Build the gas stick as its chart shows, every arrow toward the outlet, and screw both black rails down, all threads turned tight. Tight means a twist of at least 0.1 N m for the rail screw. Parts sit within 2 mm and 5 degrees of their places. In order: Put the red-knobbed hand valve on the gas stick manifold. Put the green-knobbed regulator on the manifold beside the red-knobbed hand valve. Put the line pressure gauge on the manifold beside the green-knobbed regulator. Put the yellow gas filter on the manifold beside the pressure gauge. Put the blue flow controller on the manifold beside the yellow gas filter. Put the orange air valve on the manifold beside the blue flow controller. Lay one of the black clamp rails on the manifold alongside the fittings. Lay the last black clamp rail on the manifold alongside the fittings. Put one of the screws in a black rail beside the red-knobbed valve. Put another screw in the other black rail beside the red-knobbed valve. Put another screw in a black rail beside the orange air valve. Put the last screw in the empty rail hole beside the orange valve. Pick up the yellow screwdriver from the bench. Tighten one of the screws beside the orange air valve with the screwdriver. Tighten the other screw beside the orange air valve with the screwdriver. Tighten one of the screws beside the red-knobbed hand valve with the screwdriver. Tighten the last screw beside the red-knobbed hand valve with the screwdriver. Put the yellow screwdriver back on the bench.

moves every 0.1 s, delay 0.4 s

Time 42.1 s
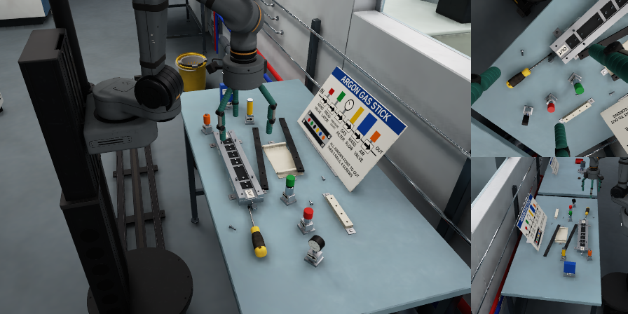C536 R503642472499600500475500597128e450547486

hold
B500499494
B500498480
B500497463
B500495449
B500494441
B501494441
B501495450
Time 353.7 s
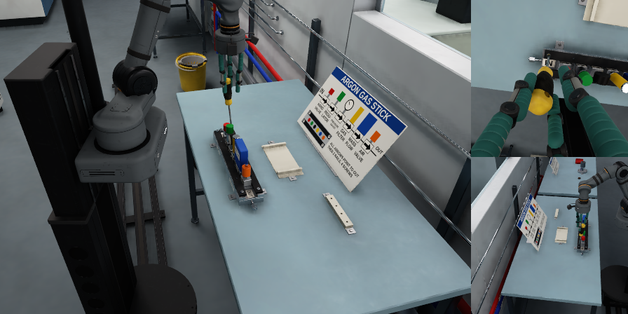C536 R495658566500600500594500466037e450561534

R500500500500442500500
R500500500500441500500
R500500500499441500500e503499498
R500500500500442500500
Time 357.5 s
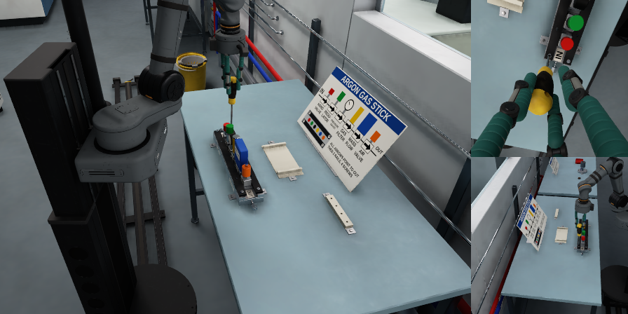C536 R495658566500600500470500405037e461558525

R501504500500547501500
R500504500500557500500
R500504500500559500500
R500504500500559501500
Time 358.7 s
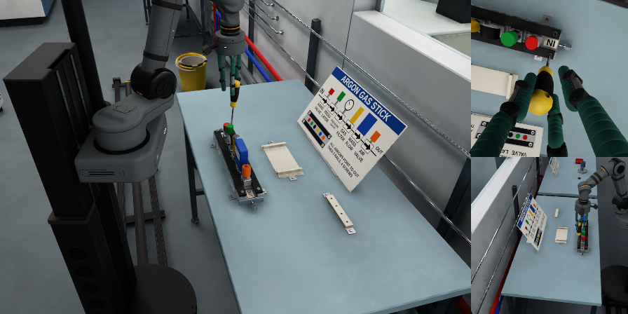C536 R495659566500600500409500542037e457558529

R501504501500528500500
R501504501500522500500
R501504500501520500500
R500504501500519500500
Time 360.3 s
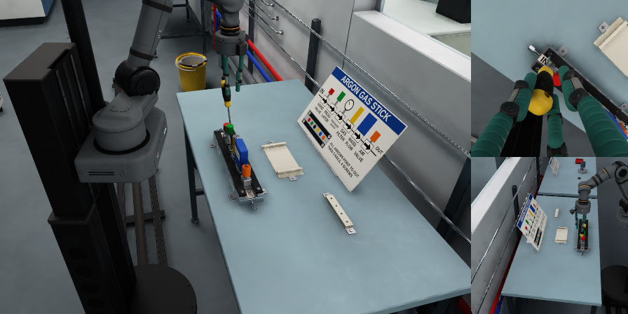C536 R494659566499600500600501502037e452561534

hold
hold
R501500500
R501496500499496499500
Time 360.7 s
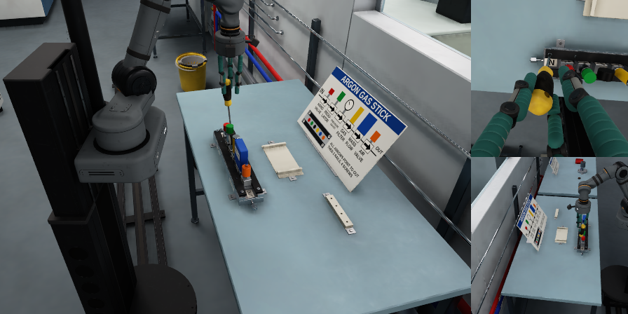C536 R494659566499600501587501451037e451561534

R501496500499475499500
R500498499500453499500e498499500
R500500499500443499500
R500499500500442499500
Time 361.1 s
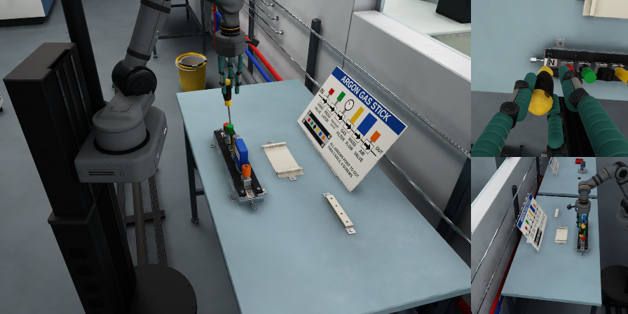C536 R494659566499600501587501451037e451561535

R501500500499441500500
R501500499499441500500
R500500499500442500500
R499500500500442500500
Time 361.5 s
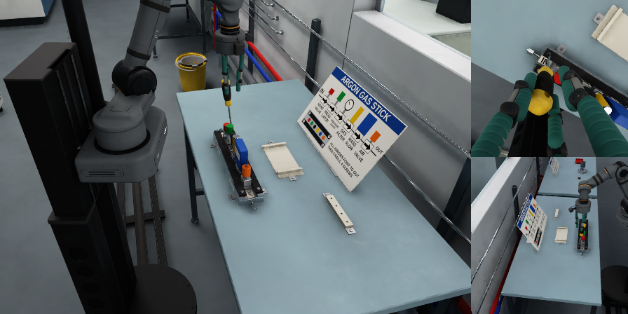C536 R495658566500600500600500508037e450561534

R500500500500442500500
R501500500500442500500
R500500500500441500500
R500500500499441500500
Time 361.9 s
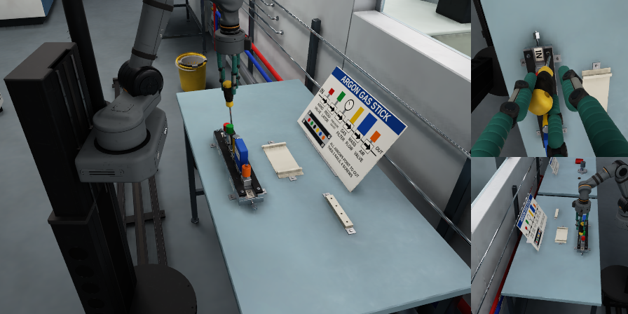C536 R495658566501600500556500583037e452559533

R500500500499442500500
R500500500500442501500
R501500500500441500500e505500497
R501500500500441500500
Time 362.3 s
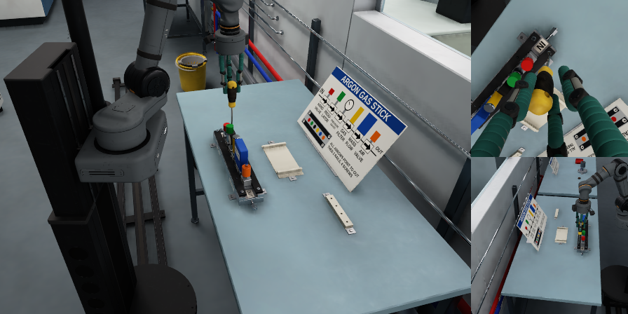C536 R495658566501600500470500595037e454558530

R499499501499442500500
R500499501499442500500
R500500500500442500500
R500500500501441500500
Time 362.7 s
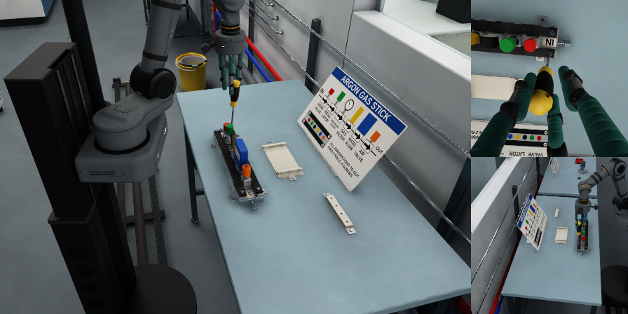C536 R495658566500600500407500536037e457558528

R500500500500441500500
R500500500500446499500
R500500501500467500500
R499499500500488500500
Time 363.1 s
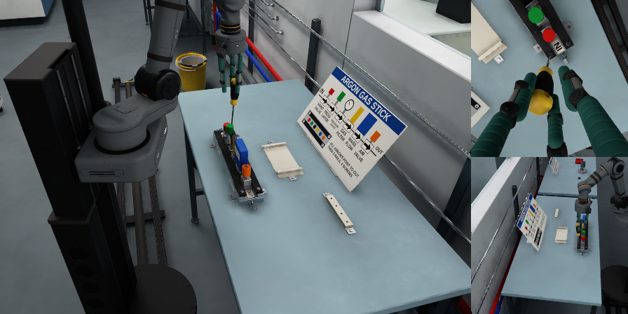C536 R495658566500600500413500450037e460558527

hold
hold
hold
hold
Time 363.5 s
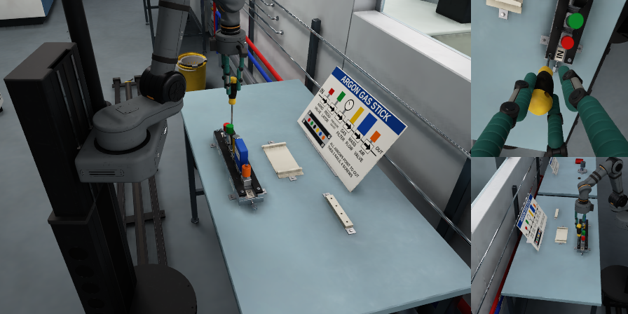C536 R495658566500600500469500405037e462558524

hold
R500500500
hold
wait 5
R499502501
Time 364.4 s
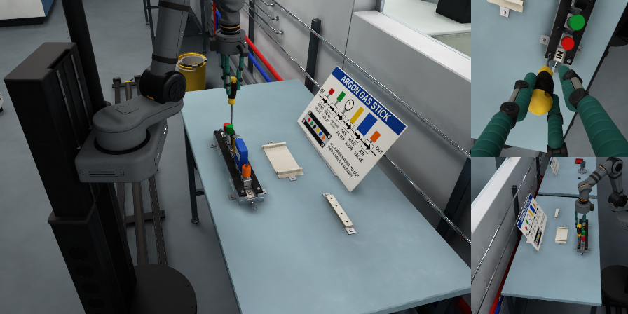C536 R495658566500600500471500404037e462558524

R498504501
R499504501
R500504500500504500500
R500504500500525500500e496501505
R501503500500547501500e493501507
R500503500500557501500
R500503499500559500500
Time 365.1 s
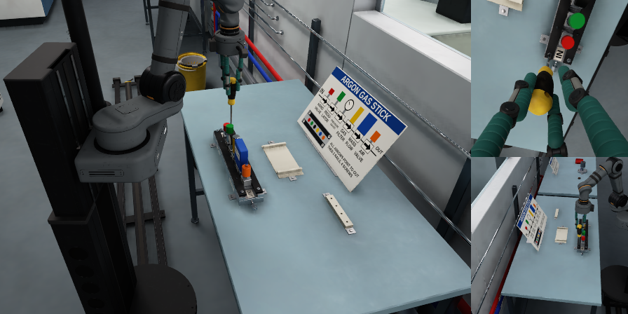C536 R495659567500600500471500404037e462558525

R500503499500559501500
R501503499500560501500
R500503500500560501500
R500503499500559500500
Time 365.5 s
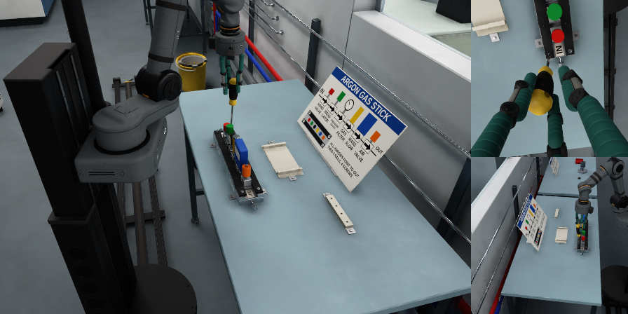C536 R495659567500600500423500437037e460558527

R499503500500559500500
R500503500501559501500
R500503500501559501500
R500503500501560500500
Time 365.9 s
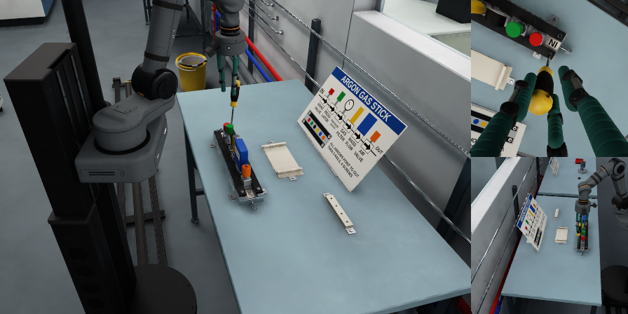C536 R495659566500600500402500521037e457558529

R500503501500560500500
R500503501500559500500e494503508
R501503501501559500500
R501503501501559500500
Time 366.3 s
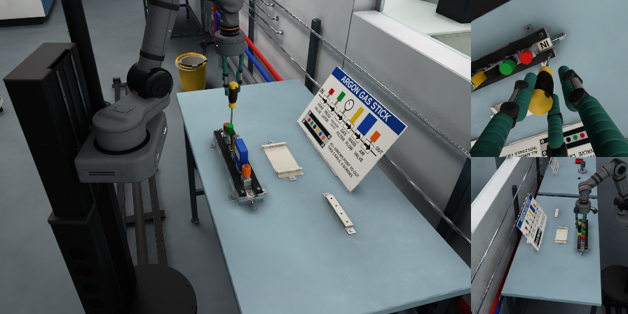C536 R495659566500600500455500589037e455559530

R501503501501559500500
R501503501501559500500
R501503500500560499500
R502503500500560499500
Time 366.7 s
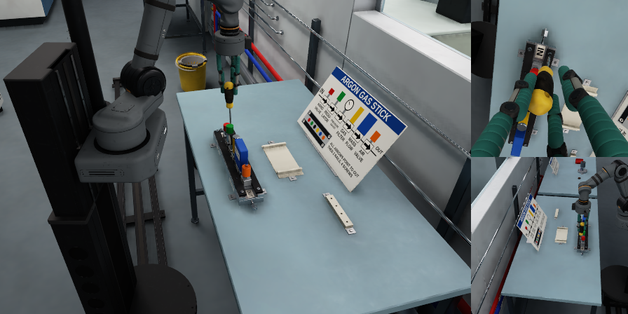C536 R494659566500600500542500591037e453560533

R502503500500559500500
R502503500500555500500
R501503499500535499500
hold
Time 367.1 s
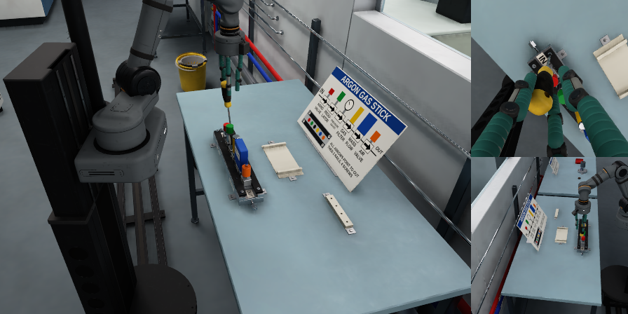C536 R494659566499600500597501524037e452561534

hold
R502503500
hold
R501502500
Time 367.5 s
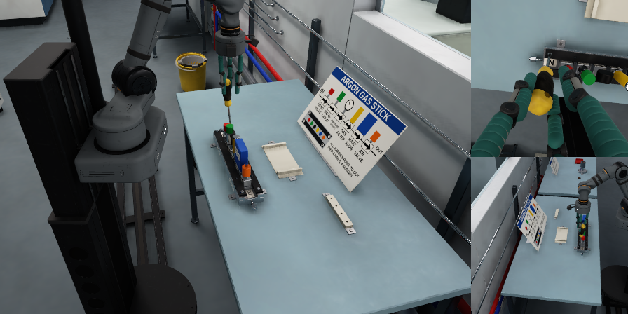C536 R494659566499600500588501453037e451561535

R501499500
R501496500499495499500
R501495499500473499500
R500498499500452499500
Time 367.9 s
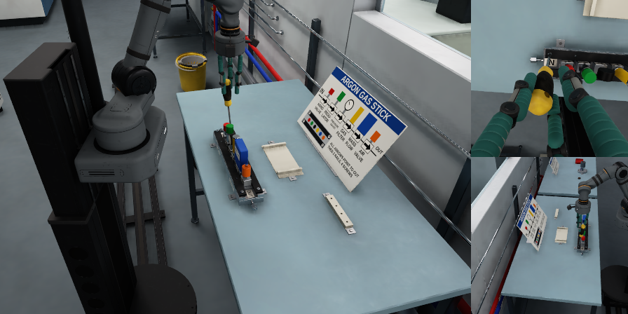C536 R494659566499600500587501452037e451561535

R500500499500443500500e501499499
R500500500499442500500
R500500500500442500500
R501500499500441500500
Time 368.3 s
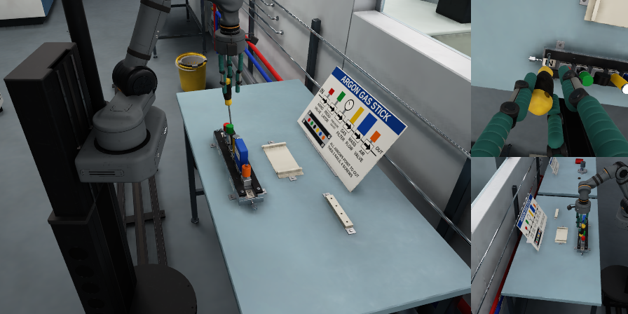C536 R495658566500600500595500468037e450561534

R501500499500441500500
R500500500500442500500
R500500500500442500500
R500500500500441500500
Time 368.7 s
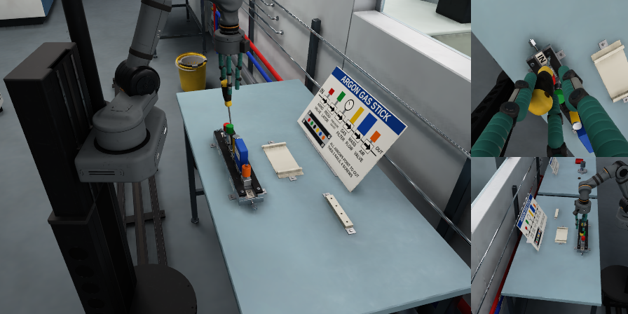C536 R495658566500600500585500552037e451560534

R500500500500441500500
R501499500500442500500
R501499500500442500500
R500500500499442500500
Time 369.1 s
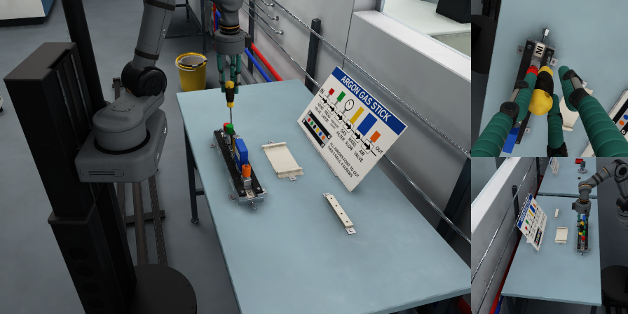C536 R495658566500600500512500599037e453559532

R500501500499442500500e504500498
R500500501500441500500
R500500501500441500500
R500500500500442499500
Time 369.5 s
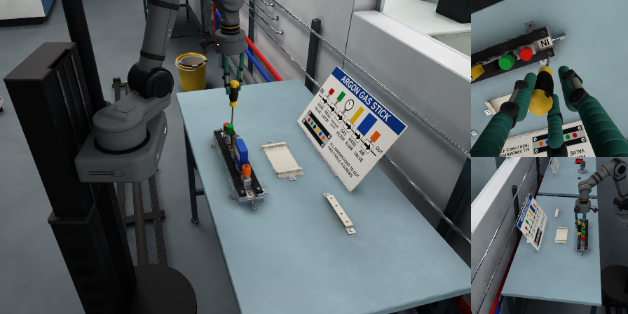C536 R495658566500600500430500572037e456558529

R500500500500442500500
R500499500500441500500
R500499500500441500500
R500500500500447500500e503500498
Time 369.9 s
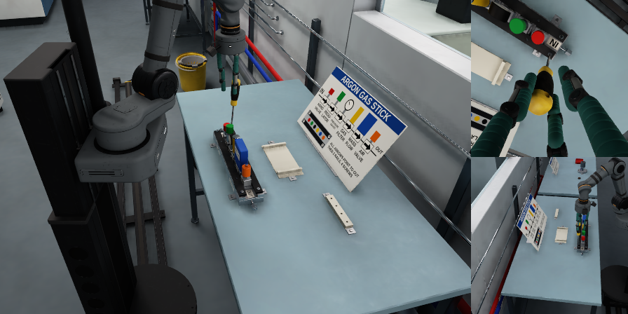C536 R495658566500600500401500490037e458558528

R500500500500469500500
hold
R500500500500499499500
R500500500
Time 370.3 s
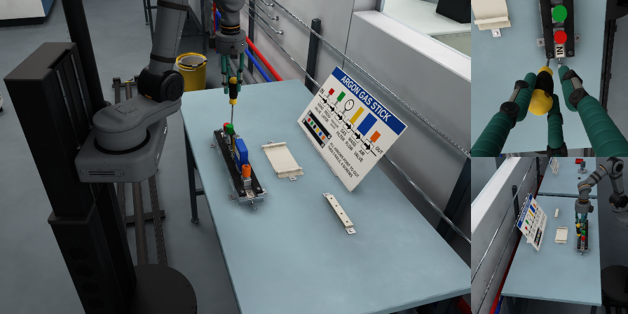C536 R495658566500600500446500416037e461558525

hold
hold
hold
hold
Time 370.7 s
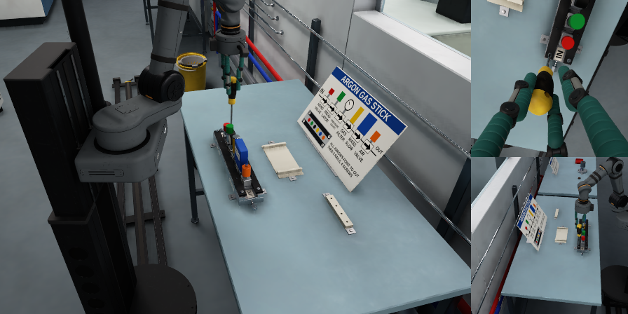C536 R495658566500600500471500404037e461558525

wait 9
R499502500
R498504500
R499504500
R500504500500504500500
R501504500500525501500
R501504500500547501500
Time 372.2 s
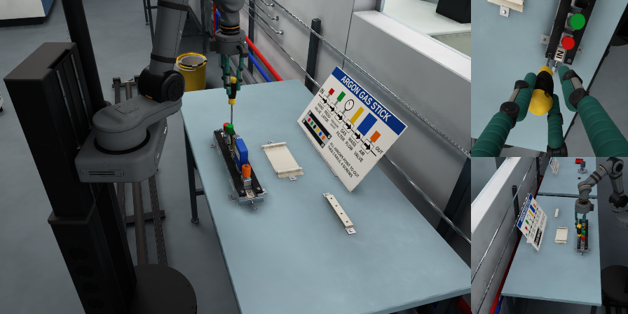C536 R495659566500600500470500405037e461558525

R501504500499557501500
R500504500499559501500
R500504499500559501500
R500504499500559500500
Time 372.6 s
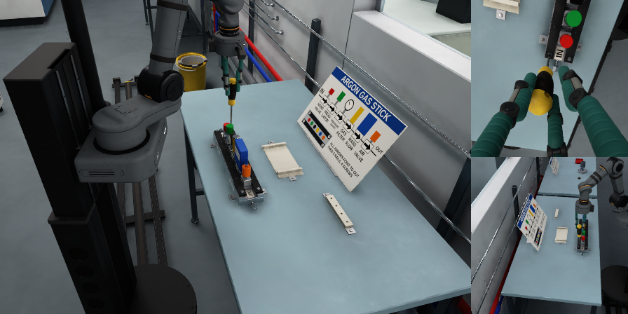C536 R495659566500600501455501410037e461558525

R500504499500559501500
R501504500500559501500
R500504500500559501500
R500504500500559500500e492503508
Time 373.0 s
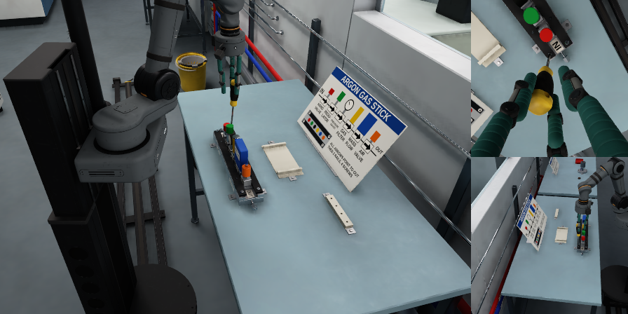C536 R495659566500600501403500477037e459558527

R500504500500559500500e492503508
R500504500500559500500
R500504500500559500500
R500504500500560500500
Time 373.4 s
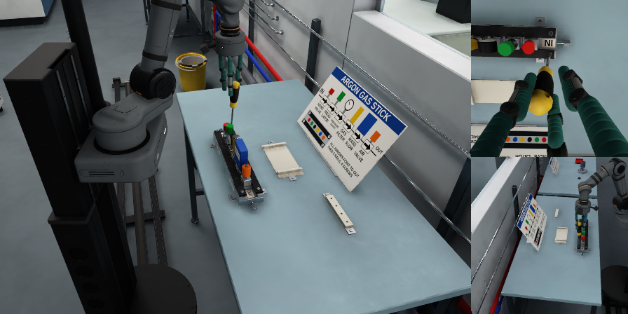C536 R495659566500600501421500561037e457558529

R501504500500560500500
R501504500500559500500
R501504500500559500500
R501504501500559500500
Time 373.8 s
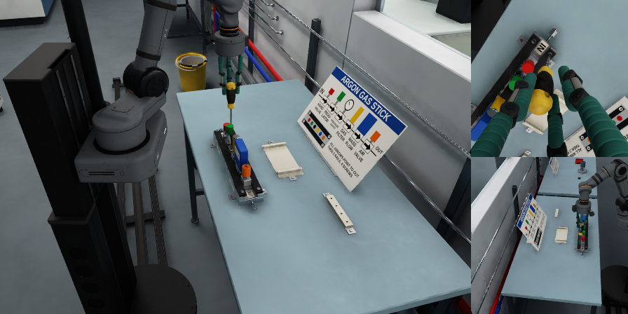C536 R494659566500600500498500600037e454559532

R501504500500559500500
R501504500500559500500
R501504500499560500500
R501504500499556500500
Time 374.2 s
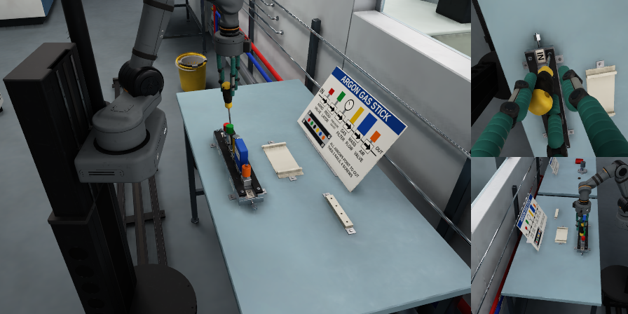C536 R494659566500600500577500564037e452560533

R501503500499534499500
R501503499499512499500
hold
hold
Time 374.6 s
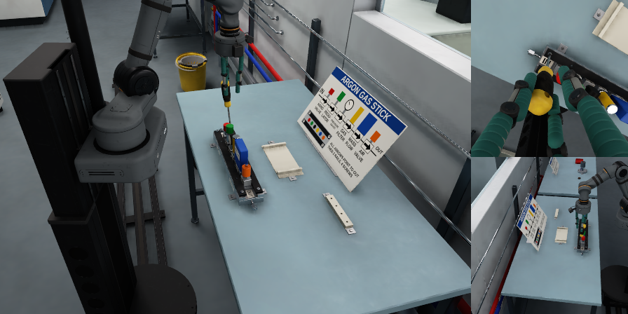C536 R494660566499600501598501480037e451561534

hold
R501500499
R501496499499496499500
R501496499499475499500
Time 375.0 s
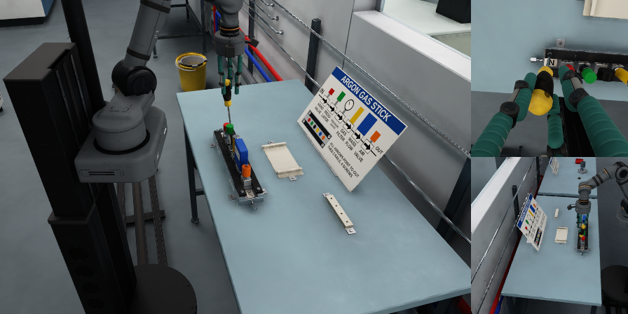C536 R494660566499600501587501451037e451561535

R500498499499453499500
R500500499500444500500e500499499
R501500500500442500500
R500499500500442499500
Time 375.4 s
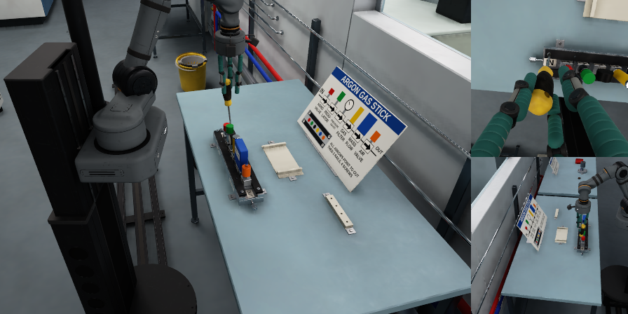C536 R495659566500600500591500458037e450561534

R500499499500441500500
R500500499500441500500
R501500500500442500500
R501500500500442500500
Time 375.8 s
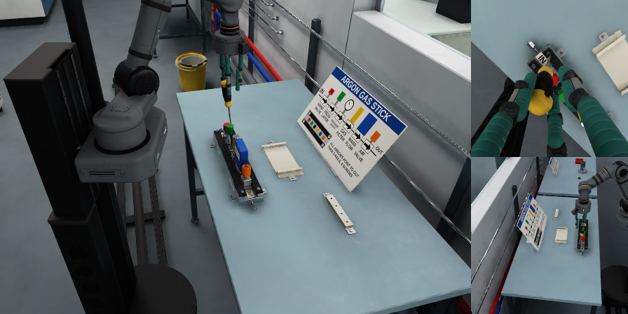C536 R495659566500600500591500541037e451560534

R500500500499442500500
R500500500499442500500
R501500500500441500500
R501500500500441500500
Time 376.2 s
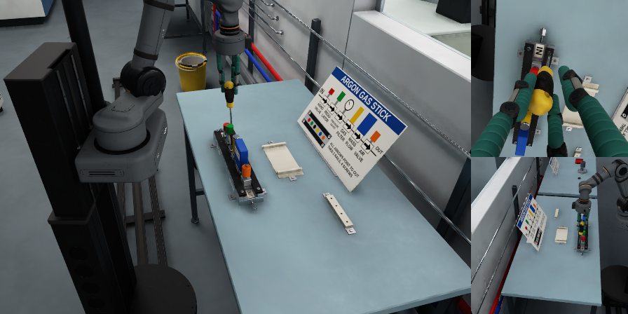C536 R495658566501600500525500597037e452559532

R501500500500442500500
R500500501500442500500
R500500501499441500500e505500498
R500500501499441500500
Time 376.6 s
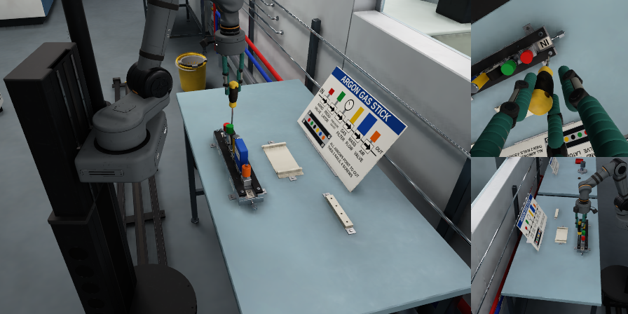C536 R495658566501600500440500580037e455558530

R499500501500442500500
R500500500500442500500
R500499500500442500500
R499499500500441500500
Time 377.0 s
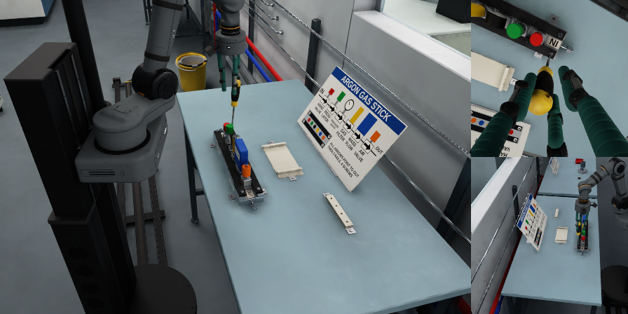C536 R495658566500600500400500503037e458558528

R499500500500445499500e503500497
R500500500500466499500
R499500501500489500500
hold
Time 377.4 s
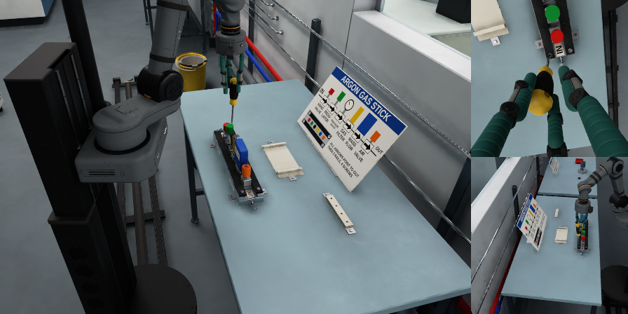C536 R495658566500600500434500424037e461558526

R500500500
hold
hold
hold
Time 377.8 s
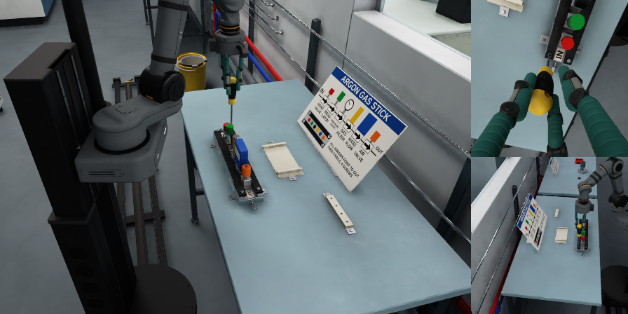C536 R495659566500600500471500404037e461558525

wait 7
R500502500
R499504501
R499505501
R500504500499504500500
R501504500500524500500
R501504500500547501500
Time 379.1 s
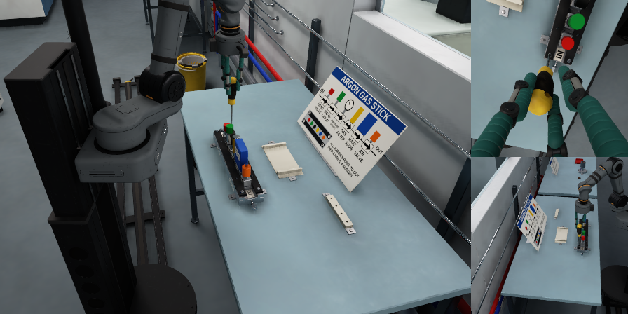C536 R495659566500600500470500405037e462558525

R501504500500557501500
R501504500500559500500
R501504499500559500500
R501504499500559501500
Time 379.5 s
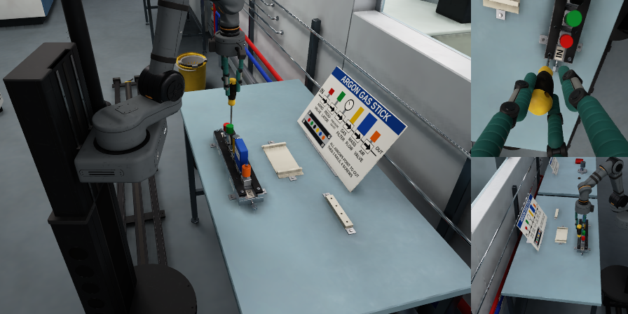C536 R495659566500600500456500410037e461558525

R501504499500559501500e493502508
R501504499500560501500
R500504499500560500500
R500504499500559500500
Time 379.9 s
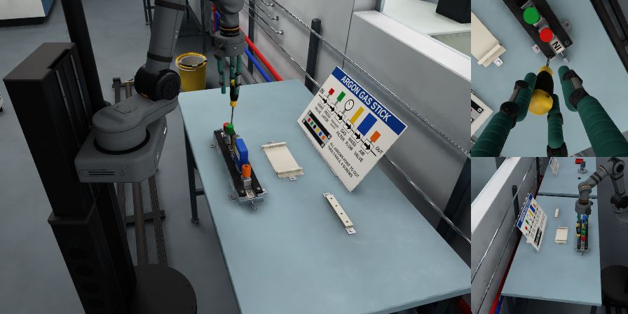C536 R495660566500600500403500476037e459558527

R500504500500559500500
R501504500500559501500
R501504500500559501500
R500504500500560500500
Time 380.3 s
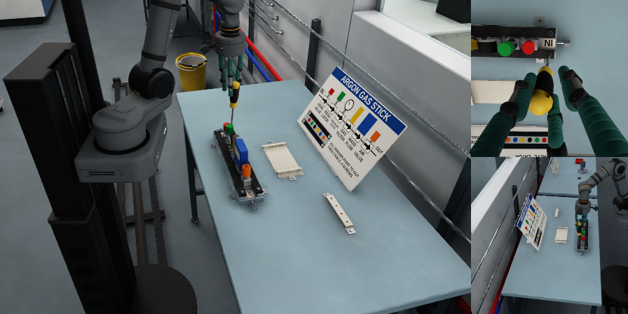C536 R495660566500600501421500561037e456558529

R500504500500560500500
R500504501500559500500
R501504501500559500500
R501504500500559500500
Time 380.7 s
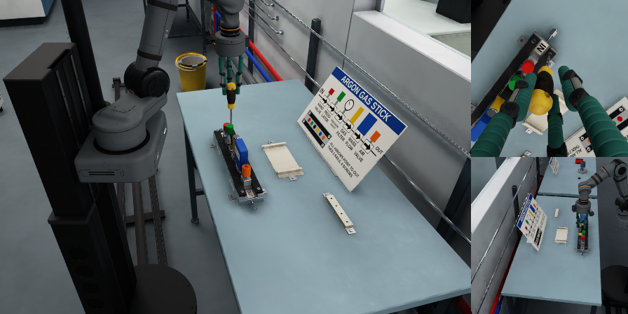C536 R495660566499600500498500600037e454559531

R502504500500560500500
R502504500500560500500
R501504500499559500500
R501504500499555499500
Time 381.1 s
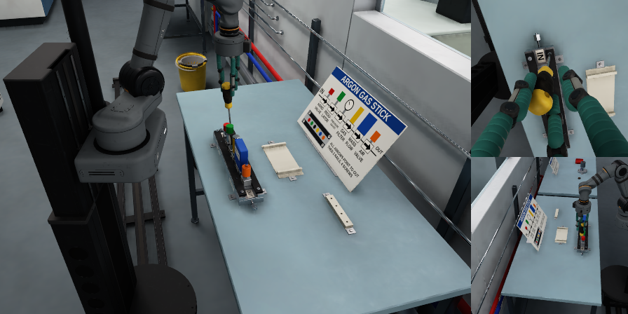C536 R494660566500600500577500564037e452560533

R501504499499535499500
hold
hold
hold
